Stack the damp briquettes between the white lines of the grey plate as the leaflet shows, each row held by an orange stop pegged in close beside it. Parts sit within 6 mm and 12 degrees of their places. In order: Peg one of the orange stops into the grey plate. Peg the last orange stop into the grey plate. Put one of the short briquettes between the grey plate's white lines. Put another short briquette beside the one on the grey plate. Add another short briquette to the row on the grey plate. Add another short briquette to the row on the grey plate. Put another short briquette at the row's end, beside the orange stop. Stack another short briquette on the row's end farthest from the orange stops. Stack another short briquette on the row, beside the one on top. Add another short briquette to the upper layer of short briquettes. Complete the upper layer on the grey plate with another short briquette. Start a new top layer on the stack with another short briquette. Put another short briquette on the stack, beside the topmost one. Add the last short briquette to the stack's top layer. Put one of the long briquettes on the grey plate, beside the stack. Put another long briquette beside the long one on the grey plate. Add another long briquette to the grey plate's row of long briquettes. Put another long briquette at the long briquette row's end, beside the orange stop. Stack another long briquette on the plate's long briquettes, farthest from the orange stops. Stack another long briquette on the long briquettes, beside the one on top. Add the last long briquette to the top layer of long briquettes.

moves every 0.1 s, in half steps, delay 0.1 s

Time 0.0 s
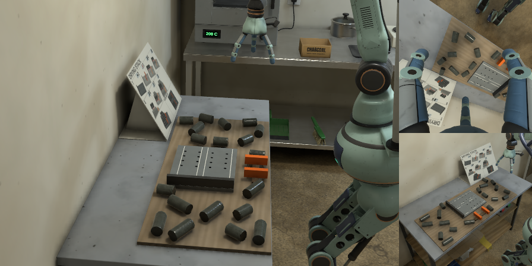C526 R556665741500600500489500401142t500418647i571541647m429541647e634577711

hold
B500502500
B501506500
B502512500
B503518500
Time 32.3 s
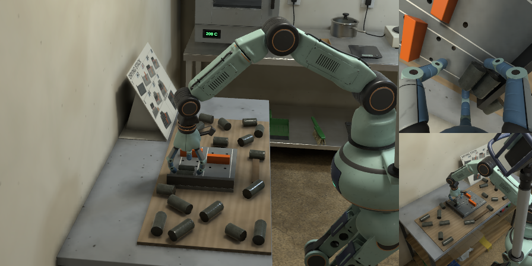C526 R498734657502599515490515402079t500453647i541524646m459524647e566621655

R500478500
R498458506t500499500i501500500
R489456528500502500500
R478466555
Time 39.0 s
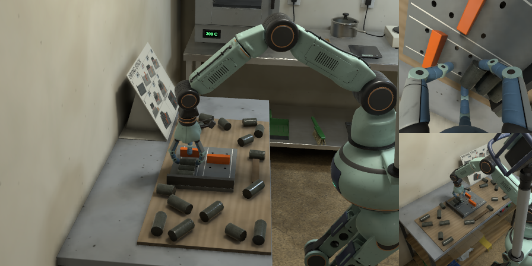C526 R499732666502599515488515402057t500466645i534517646m467517646e567619660

R500504497t500491501i503504501m497504501
Rt500488501i506507501m493507501
Rt500490500i507507500m492507500
Ri505504500
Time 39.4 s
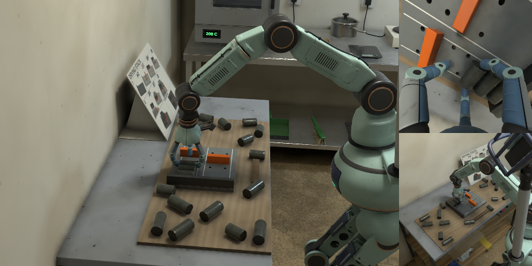C526 R499734665502599514488515402067t500458647i537520647m464520647e567620660

Rt500498500m498502500
R500496500
R500478500
R504458501t500499500m499500500
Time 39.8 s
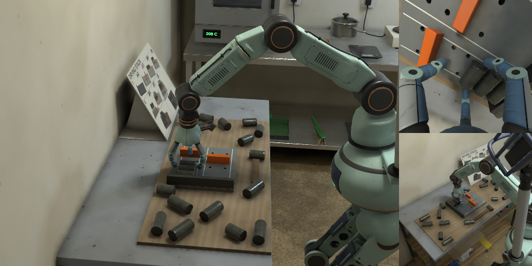C526 R499734665502599515488515402079t500453646i541524647m459524646e567620660

R528446511506502500500
R554446523510504498500
R582460537513504498500
R605474547517504496500
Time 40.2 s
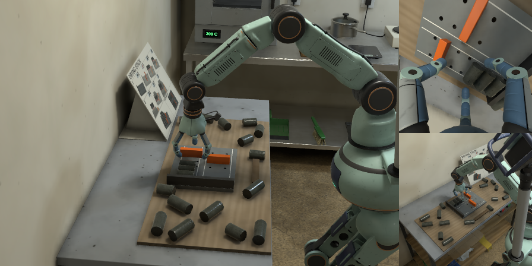C526 R504723668502598518487518403080t500452646i541524647m458524647e573611660

R615486550520506496500
R617494552520506496500
R615500550520506496500
R617504552520506496500
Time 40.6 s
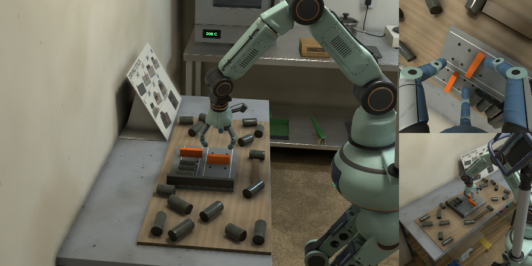C526 R528720678504595530484530406080t500452646i541524647m458524647e585598662

R615512550519508493500
R609520548518508495500
R586528538515504495500
R560530526511502496500
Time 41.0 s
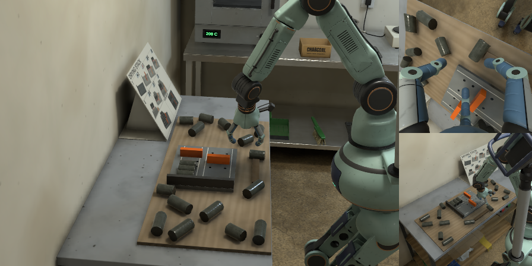C526 R553722689509590542480543412080t500452646i541524647m458524647e592592663

R529522512
R510508504501502498500
hold
hold
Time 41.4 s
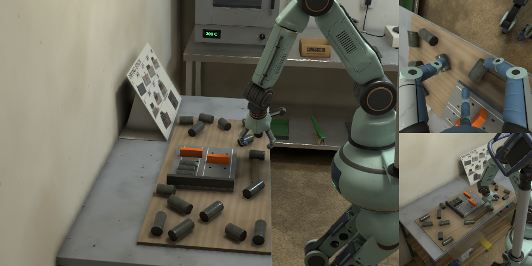C526 R561726693511588546480548414080t500452646i541524647m458524647e591593664

R500516503
R500530503500502500500t500501500i499499500m501499500
R500538500t500505500i494497500m506497500
R500538500i496498500m504498500
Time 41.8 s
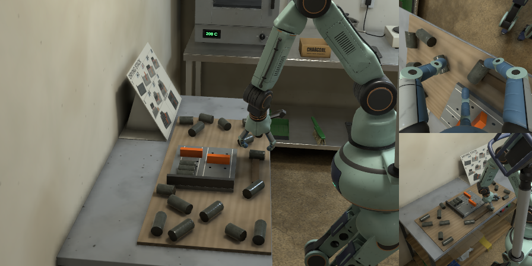C526 R561729693511588546479548415080t500452646i541524647m458524647e588595664

R500528500t500512500i490494500m510494500
R500520500t500512500i490494500m510494500
R500510500t500511500i490494500m510494500
R500506500t500499499i497500499m503500499
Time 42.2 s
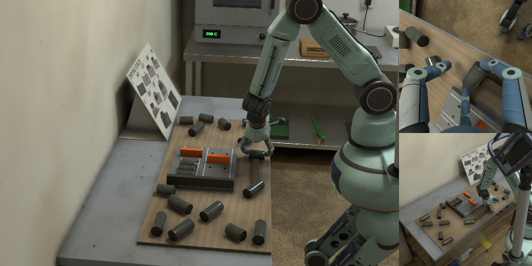C526 R561736693512588546479548415060t500464647i534518647m466518647e583599664

Rt500498499i494500498m506500498
hold
hold
hold
